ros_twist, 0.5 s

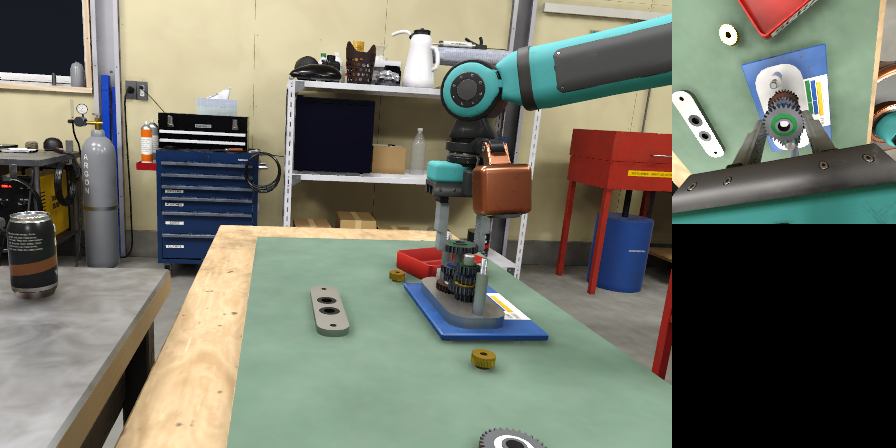R 434 -545 918, 0 0 -100, -94 33 0, 50. Camera 951 54 1098, -44 -87 -21, -90 44 5

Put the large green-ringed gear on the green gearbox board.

twist: {linear: {x: 0.152, y: -0.051, z: 0.017}, angular: {x: 0.00, y: 0.00, z: 0.00}}
gripper: {position: 0.040}
